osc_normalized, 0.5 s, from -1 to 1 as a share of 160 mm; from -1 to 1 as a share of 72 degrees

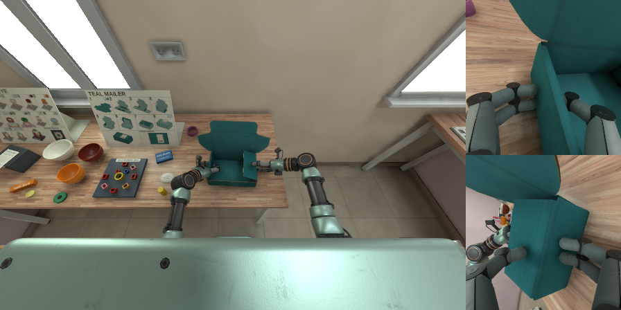R 481 -105 71, 21 85 -49, 23 -52 -82, 45, tips 0 -32 129, 12 30 130, -12 30 130. L 517 105 22, 69 -38 -62, -29 -93 24, 14, tips 0 15 128, 12 -16 128, -12 -16 129. Base. Head 0 57. Camera 120 -2 738, 54 0 -84, 0 -100 0

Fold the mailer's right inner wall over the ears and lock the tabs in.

[0.022, 0.027, -0.169, -0.207, -0.054, -0.075, 0.33, 0.000, 0.009, -0.001, 0.000, 0.000, 0.000, 0.000, 0.000, 0.000, 0.000, 0.000, 0.000, 0.000, 0.000, 0.000, 0.77, 0.000, 0.000, 0.000, 0.000, 0.000, 0.000, 0.000, 0.000, 0.000, 0.000, 0.000, 0.000, 0.000, 0.000]
